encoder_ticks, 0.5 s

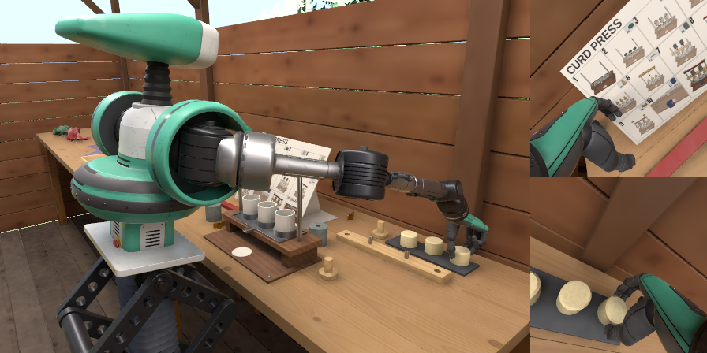R joints 87 36 -102 42 -100 37 -152, 715 -376 44, 0 0 -100, 98 -21 0, 47, tips 15 15 124, 24 77 126, 6 77 126, -10 40 66, -22 39 59. L joints 43 88 -41 97 87 -47 1, 513 462 152, 0 0 -100, -99 14 0, 69, tips 15 -5 125, 23 -89 125, 6 -89 126, -10 -40 66, -22 -39 59. Torso joints 236. Base. Camera -267 -839 553, 56 78 -28, 81 -59 -3
3037,2458,889,2525,915,2467,322,47,15,15,124,24,77,126,6,77,126,-10,40,66,-22,39,59,2533,3048,1583,3155,3038,1512,2055,69,15,-5,125,23,-89,125,6,-89,126,-10,-40,66,-22,-39,59,236,0,0,2048

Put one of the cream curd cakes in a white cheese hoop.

3055,2477,882,2563,900,2480,345,29,15,20,124,23,74,126,6,72,125,-10,40,63,-21,39,57,2532,3049,1582,3156,3039,1513,2055,69,15,-5,125,23,-89,125,6,-89,126,-10,-40,65,-21,-39,59,236,0,0,2048
